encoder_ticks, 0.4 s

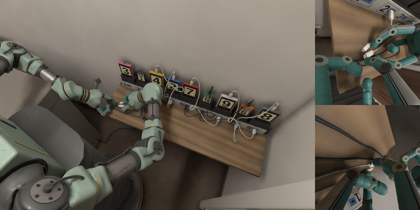R joints 43 12 -52 64 111 -96 -54, 467 30 812, -30 61 -73, -32 66 68, 31, tips 0 28 102, 18 10 146, -19 10 147. L joints 60 43 -109 120 21 -51 -99, 434 80 836, 48 -48 -73, 52 -51 68, 10, tips 0 0 147, 16 -10 108, -17 -10 109. Torso joints 448. Base. Camera 197 -426 1705, 36 31 -88, 58 -81 -5
2542,2182,1452,2774,3315,951,1432,31,0,28,102,18,10,146,-19,10,147,2736,2541,808,3412,2283,1465,922,10,0,0,147,16,-10,108,-17,-10,109,448,0,0,2048

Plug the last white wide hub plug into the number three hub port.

2542,2181,1452,2770,3315,951,1429,31,0,28,102,19,11,147,-18,10,146,2715,2523,810,3368,2253,1494,916,10,0,0,147,16,-10,109,-17,-10,108,448,0,0,2048
